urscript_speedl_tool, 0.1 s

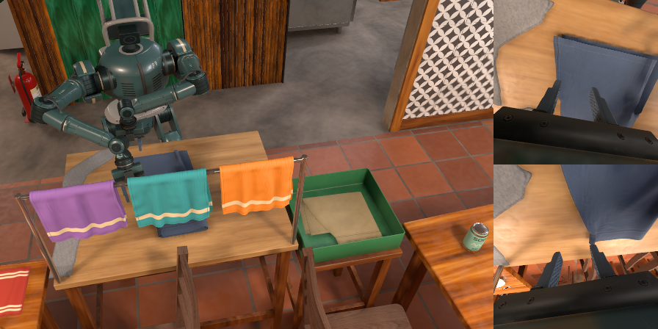R -404 1308 1183, 22 88 -41, 91 -2 42, 48. L -463 1313 1461, -3 100 0, 98 2 21, 49. Base. Camera 2242, 1 69 72, 100 -1 0

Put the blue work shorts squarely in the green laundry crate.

speedl(in_tool([0.023, -0.020, -0.025, 0.10, 0.05, 0.04]), a=5) # right
rq_move(143) # right
speedl(in_tool([-0.013, 0.027, -0.011, 0.00, 0.00, 0.00]), a=5) # left
rq_move(142) # left
set_base([0.000, 0.000, 0.00])
